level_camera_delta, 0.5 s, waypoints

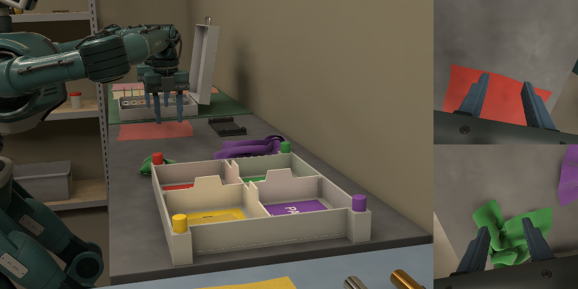R -134 271 1329, 1 100 1, 98 -1 20, 44. L -195 277 1592, -1 100 0, -98 -1 -20, 44. Base. Camera 401, -1 25 97, 100 4 0

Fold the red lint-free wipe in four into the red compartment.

R484501561501500500500 L506499482500500500500 B500500500
